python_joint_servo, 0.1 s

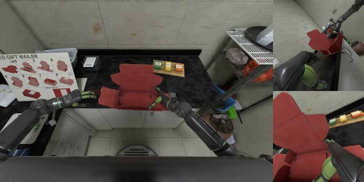R joints 1 34 -29 110 39 -31 67, 436 -75 845, 11 86 -50, 97 -20 -12, 96, tips 14 -36 106, 21 131 107, 4 131 108, -13 131 104, -31 125 83. L joints -8 56 -7 91 134 -52 -98, 410 295 854, 35 -48 -80, -37 72 -59, 75, tips 15 -2 124, 24 -92 125, 6 -92 125, -10 -41 66, -22 -39 59. Torso joints 455. Base. Head 0 55. Camera 92 2 1413, 57 0 -82, 0 -100 0
right.servo_j([0.024, 0.600, -0.514, 1.923, 0.676, -0.537, 1.172])
right.gripper.move(0.096)
right.move_thumb(0.014, -0.036, 0.106)
right.move_index(0.021, 0.131, 0.107)
right.move_middle(0.004, 0.131, 0.108)
right.move_ring(-0.013, 0.131, 0.104)
right.move_little(-0.031, 0.125, 0.083)
left.servo_j([-0.139, 0.969, -0.129, 1.588, 2.331, -0.901, -1.719])
left.gripper.move(0.075)
left.move_thumb(0.015, -0.002, 0.124)
left.move_index(0.024, -0.092, 0.125)
left.move_middle(0.006, -0.092, 0.125)
left.move_ring(-0.010, -0.041, 0.066)
left.move_little(-0.022, -0.039, 0.059)
torso.move(0.455)
base.move(0.000, 0.000, 0.000)
head.move(0.002, 0.960)

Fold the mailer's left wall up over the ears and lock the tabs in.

right.servo_j([0.022, 0.598, -0.517, 1.915, 0.674, -0.525, 1.164])
right.move_thumb(0.011, -0.035, 0.107)
right.move_index(0.021, 0.130, 0.107)
right.move_little(-0.030, 0.125, 0.083)
left.servo_j([-0.079, 0.857, -0.143, 1.435, 2.344, -1.030, -1.852])
left.move_middle(0.006, -0.091, 0.125)
left.move_little(-0.021, -0.039, 0.059)
